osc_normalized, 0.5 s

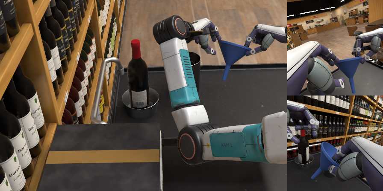R 610 196 193, -7 63 -77, 80 49 33, 0, tips 15 40 122, 24 55 121, 6 54 123, -8 29 64, -17 31 56. L 583 309 238, 16 -53 -83, -91 25 -33, 40, tips 15 -20 122, 24 -75 123, 6 -75 123, -9 -31 78, -19 -32 71. Camera -493 470 876, 79 5 -61, 3 -100 -5

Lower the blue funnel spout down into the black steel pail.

[0.003, -0.012, -0.013, -0.280, -0.348, 0.223, 1.00, 0.000, 0.000, 0.000, 0.000, 0.000, 0.000, 0.000, 0.000, 0.000, 0.000, 0.000, 0.000, 0.000, 0.000, 0.000, 0.021, -0.102, 0.023, 0.335, -0.179, -0.236, 0.13, 0.000, 0.000, 0.000, 0.000, 0.000, 0.000, 0.000, 0.000, 0.000, 0.000, 0.000, 0.000, 0.000, 0.000, 0.000]
